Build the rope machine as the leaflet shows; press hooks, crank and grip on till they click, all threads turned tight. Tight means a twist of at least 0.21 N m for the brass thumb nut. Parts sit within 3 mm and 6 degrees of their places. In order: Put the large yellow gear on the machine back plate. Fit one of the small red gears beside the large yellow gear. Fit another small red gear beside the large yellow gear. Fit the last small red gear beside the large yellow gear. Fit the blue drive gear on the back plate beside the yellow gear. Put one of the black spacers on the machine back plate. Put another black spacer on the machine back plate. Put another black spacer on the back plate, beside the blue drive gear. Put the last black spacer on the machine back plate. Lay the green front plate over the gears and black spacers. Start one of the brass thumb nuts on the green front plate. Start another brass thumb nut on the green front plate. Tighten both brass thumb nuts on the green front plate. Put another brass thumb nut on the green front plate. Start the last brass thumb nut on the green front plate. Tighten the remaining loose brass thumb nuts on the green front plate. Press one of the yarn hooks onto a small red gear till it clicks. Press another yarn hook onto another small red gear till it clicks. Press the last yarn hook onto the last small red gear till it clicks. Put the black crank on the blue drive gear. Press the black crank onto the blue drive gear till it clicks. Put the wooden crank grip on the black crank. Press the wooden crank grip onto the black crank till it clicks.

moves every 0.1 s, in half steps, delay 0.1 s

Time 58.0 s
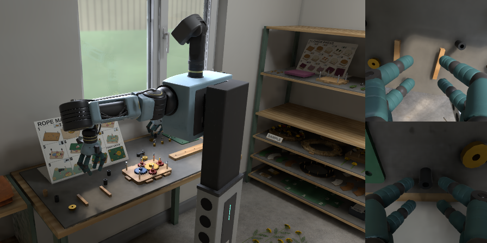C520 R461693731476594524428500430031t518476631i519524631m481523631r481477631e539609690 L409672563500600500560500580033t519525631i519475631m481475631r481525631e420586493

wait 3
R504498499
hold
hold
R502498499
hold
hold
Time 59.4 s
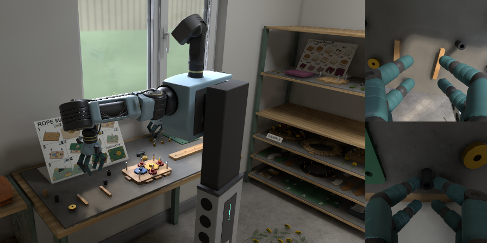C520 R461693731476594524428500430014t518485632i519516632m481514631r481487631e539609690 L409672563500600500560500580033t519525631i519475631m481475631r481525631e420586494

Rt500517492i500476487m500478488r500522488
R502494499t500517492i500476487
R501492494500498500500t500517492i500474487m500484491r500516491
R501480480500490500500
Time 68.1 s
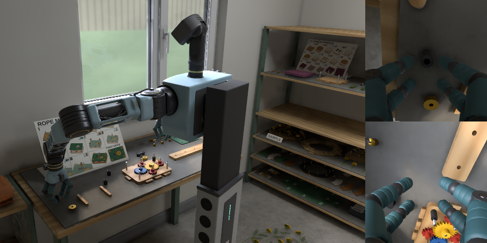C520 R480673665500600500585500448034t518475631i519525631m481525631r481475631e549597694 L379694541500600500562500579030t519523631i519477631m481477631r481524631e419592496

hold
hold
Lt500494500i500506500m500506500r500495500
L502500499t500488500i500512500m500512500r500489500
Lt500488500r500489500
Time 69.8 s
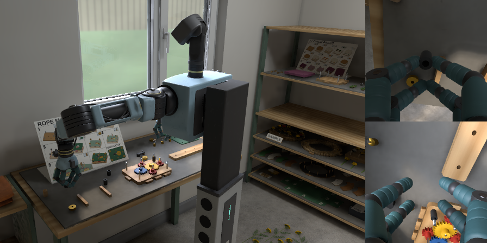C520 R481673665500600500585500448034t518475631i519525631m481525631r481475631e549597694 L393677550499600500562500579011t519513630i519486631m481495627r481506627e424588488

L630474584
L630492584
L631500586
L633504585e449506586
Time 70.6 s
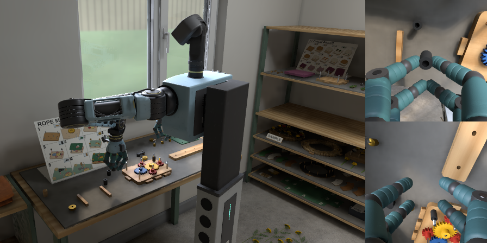C520 R481673666500600500585500448034t518475631i519525631m481525631r481475631e549597694 L438675580499600499562501579011t519513630i519486631m481495627r481506627e411591515

L634506584e485534656
L634504584
L634504584
L633504585
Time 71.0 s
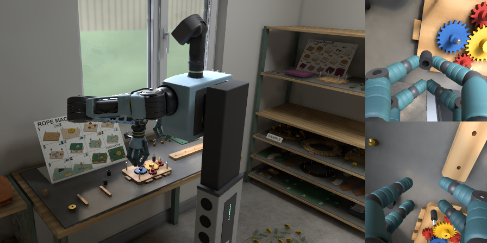C520 R481673666500600500585500448034t518475631i519525631m481525631r481475631e549597694 L461676594499600499562501579011t519513630i519486631m481495627r481506627e410597543

L632504583
L629504580
L622502576
L596502559
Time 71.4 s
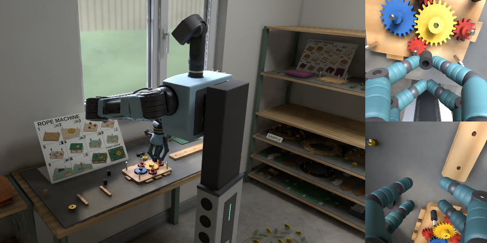C520 R481673666500600500585500448034t518475631i519525631m481525631r481475631e549597694 L483677608499600499562501579011t519513630i519486631m481495627r481506627e422605567

L570500540
L538500521
hold
hold
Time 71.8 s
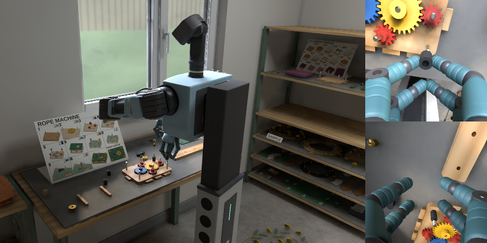C520 R481673666500600500585500448034t518475631i519525631m481525631r481475631e549597694 L492677614499600500562501579011t519513630i519486631m481495627r481506627e428607575

hold
hold
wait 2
L499500496
L498502494t500485494i500526487
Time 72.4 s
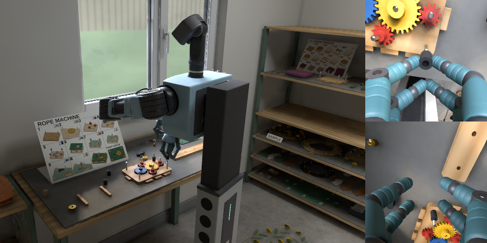C520 R481673666500600500585500448034t518475631i519525631m481525631r481475631e549597694 L492677614500600500562500579011t519513630i519486631m481495627r481506627e428607575

hold
hold
hold
hold
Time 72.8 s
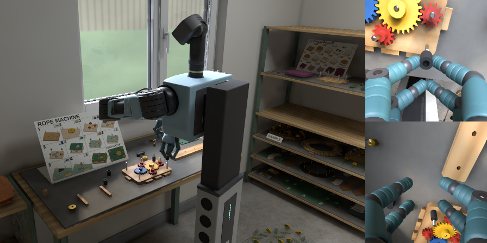C520 R481673666500600500585500448034t518475631i519525631m481525631r481475631e549597694 L492677614500600500562500579011t519513630i519487631m481495627r481506627e428607575

L502502499
L503504501
L502508499
L502510499
L501512497
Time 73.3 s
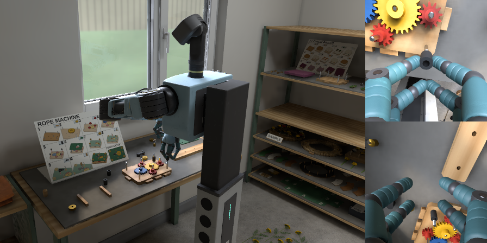C520 R481673666500600500585500448034t518475631i519525631m481525631r481475631e549597694 L492678614500600500562500579011t519513630i519487631m481495627r481506627e429608575

L501514497
L501514497
L501512497
L501512497
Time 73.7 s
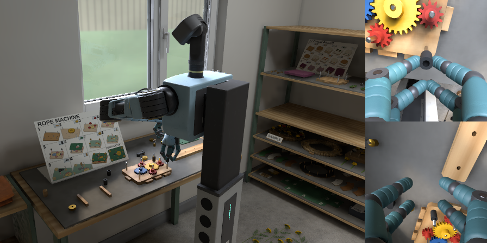C520 R481673666500600500585500448034t518475631i519525631m481525631r481475631e549597694 L492681614500600500562500579011t519513630i519487631m481495627r481506627e429609575

L501512497
L501512497
L501512497
L499512498
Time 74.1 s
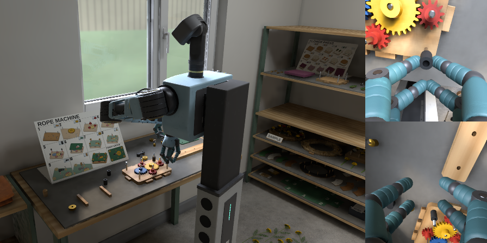C520 R481673666500600500585500448034t518475631i519525631m481525631r481475631e549597694 L492683614500600500562500579011t519513630i519487631m481495627r481506627e429610575

L499512498
L501512497
L501512497
L501512497
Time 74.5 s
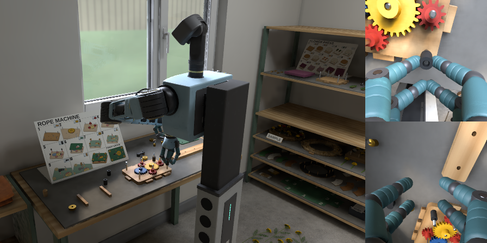C520 R481673666500600500585500448034t518475631i519525631m481525631r481475631e549597694 L492685614500600500562500579011t519513630i519487631m481495627r481506627e430611575

L501512497
L501512497
L501512497
L501512497
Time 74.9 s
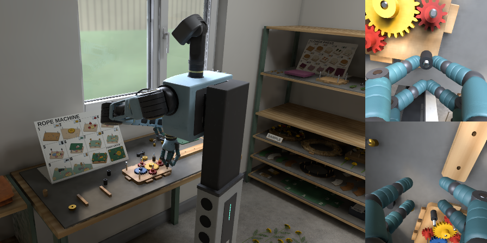C520 R481673666500600500585500448034t518475631i519525631m481525631r481475631e549597694 L492688614500600500562500579011t519513630i519487631m481495627r481506627e430612574

L501512497
L501512497
L501512497
hold
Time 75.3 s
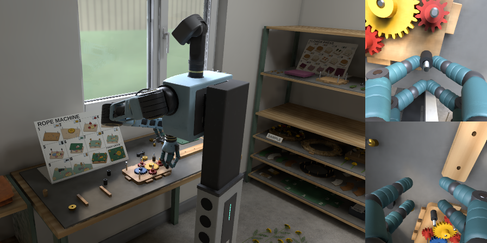C520 R481673666500600500585500448034t518475631i519525631m481525631r481475631e549597694 L492690614500600500562500579011t519513630i519487631m481495627r481506627e431613574

L501504497
hold
hold
Lt500492497i500514494m500508496r500492496
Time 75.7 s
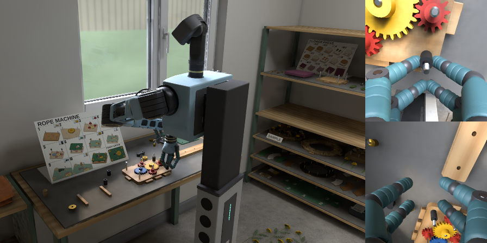C520 R481673666500600500585500448034t518475631i519525631m481525631r481475631e549597694 L492691614500600500562500579011t519514631i519486631m481495628r481506628e431613574

L501502497t500499500i500499500m500501500r500501500
Lt500502500i500498500m500498500r500502500
L501498497t500504500i500496500m500496500r500504500
L501484497t500509500i500492500m500488501r500509501
L497464499t500509500i500491500m500486502r500511502
L482438505500504500500t500506500i500494500m500487502r500511502
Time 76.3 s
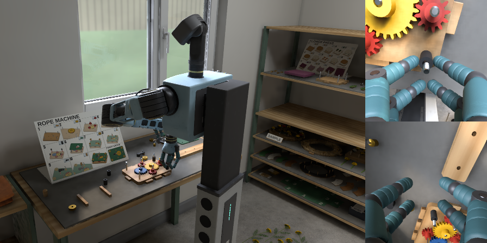C520 R481673666500600500585500448034t518475631i519525631m481525631r481475631e549597694 L492689614500600500562500579023t519520631i519480631m481488628r481513628e430612574

L460418512500506500500t500502500i500498500m500492502r500508502
L420424524500512500500m500495501
L385440533500516500500m500497501r500503501
L361466532500520500500r500502501
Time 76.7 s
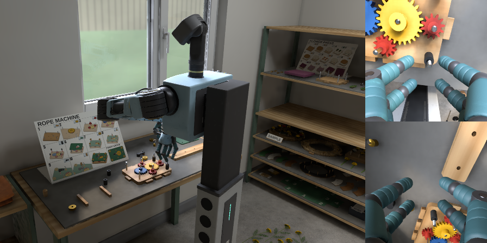C520 R481673666500600500585500448034t518475631i519525631m481525631r481475631e549597694 L483677617500600500565500576031t519524631i519476631m481478630r481522630e423603570

L351484521500522500500
L352494504500522500500
L355498483501522502500
L361498460501522502500
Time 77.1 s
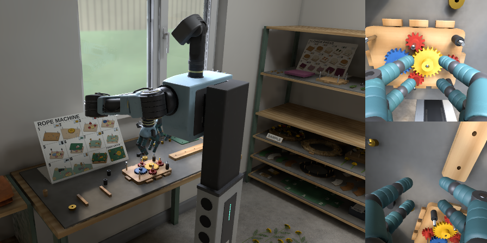C520 R481673666500600500585500448034t518475631i519525631m481525631r481475631e549597694 L457674621501600500575500566031t519524631i519477631m481477631r481523631e415598558

L364500439499522503500
L370508418498522501500
L378520406500520500500
L399548408500518500500e492498407
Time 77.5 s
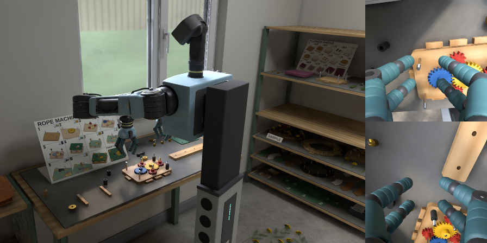C520 R481673666500600500585500448034t518475631i519525631m481525631r481475631e549597694 L433675611500600500583500556031t519524631i519477631m481477631r481523631e409595539

L424570425499514503500
L455572453
L480558477499504503500
L494534492
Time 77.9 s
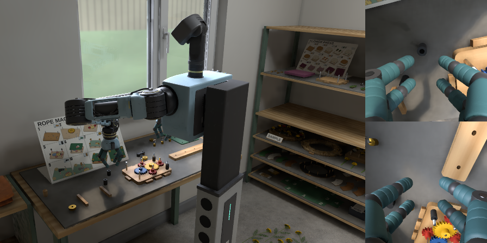C520 R481673665500600500585500448034t518475631i519525631m481525631r481475631e549597694 L420686599500600500587500549031t519524631i519477631m481477631r481523631e410598531

hold
L502502499500500500500
hold
hold
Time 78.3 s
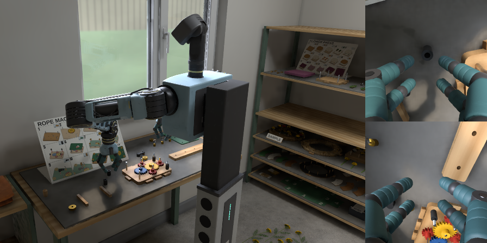C520 R481673666500600500585500448034t518475631i519525631m481525631r481475631e549597694 L419689599500600500587500549031t519524631i519477631m481477631r481523631e410598531

L503508501
L503516501
L503524501
L502526499
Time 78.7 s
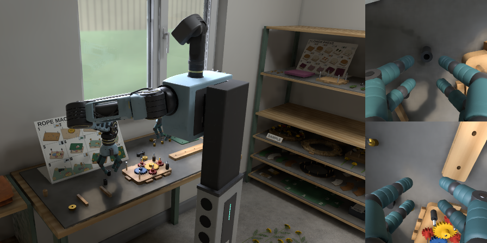C520 R481673666500600500585500448034t518475631i519525631m481525631r481475631e549597694 L420691599500600500587500549031t519524631i519477631m481477631r481523631e410600532

L502522499
L502516499
L502508499
hold
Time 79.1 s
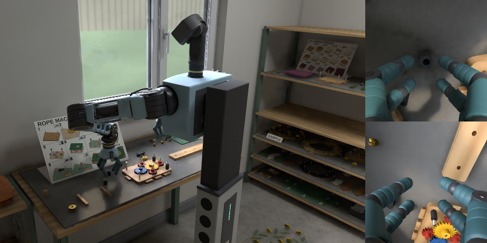C520 R481673666500600500585500448034t518475631i519525631m481525631r481475631e549597694 L420695599500600500587500549031t519524631i519477631m481477631r481523631e410601533

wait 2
Lt500489500i500511500m500511500r500488500
L502500499
Lt500489500i500511500m500511500r500489500
L502498499t500496499i500507498m500507498r500493498
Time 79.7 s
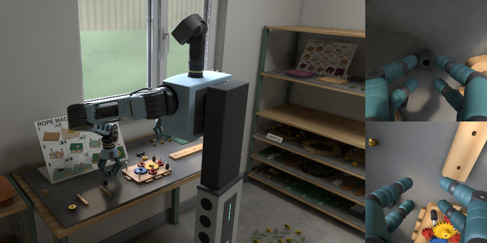C520 R481673666500600500585500448034t518475631i519525631m481525631r481475631e549597694 L420695599500600500587500549015t519515631i519484631m481485631r481514631e410602533

Lt500491496i500516493m500514494r500486493
L499496498t500486493i500524487m500520489r500479488
Lt500485492i500524487m500518489r500481489
L502492499t500484493i500525488m500517491r500483491
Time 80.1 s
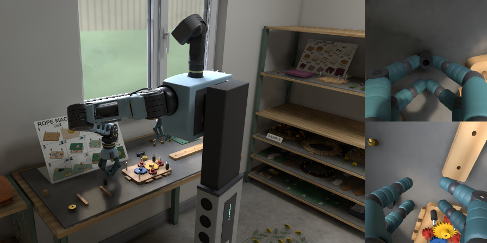C520 R481673666500600500585500448034t518475631i519525631m481525631r481475631e549597694 L420694599500600500587500549011t519513630i519486630m481494628r481505628e410601533

L507480496500502500500i500525488
L515462490500506500500
L539434479500518500500i500525487m500516491
L566414473500532500500
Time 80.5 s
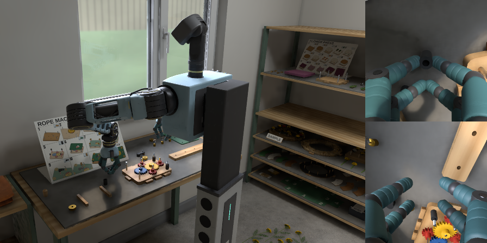C520 R481673666500600500585500448034t518475631i519525631m481525631r481475631e549597694 L421690598500600500588500547011t519513630i519486631m481494628r481505628e410599530

L583412495500544500500
L586428525500550500500
L569464546499544498500
L546494549497532499500
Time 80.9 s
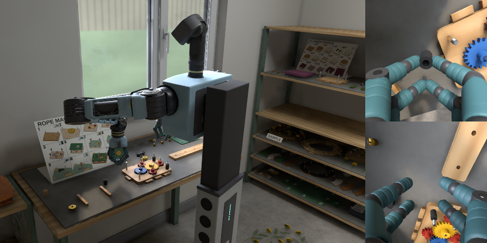C520 R481673665500600500585500448034t518475631i519525631m481525631r481475631e549597694 L435676598499600501597500523011t519513630i519486631m481494628r481505628e409594533

L523508535499518498500e502500547
Le502500525
hold
hold
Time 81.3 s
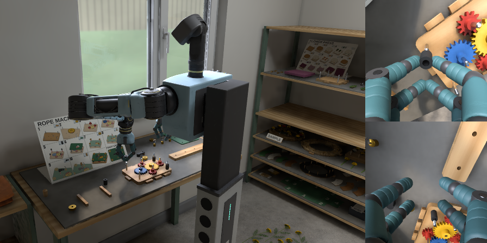C520 R481673666500600500585500448034t518475631i519525631m481525631r481475631e549597694 L439677604500600500599500512011t519513630i519486631m481494628r481505628e409594539

hold
L502500499
L503502501501500502500
L503506501501500504500
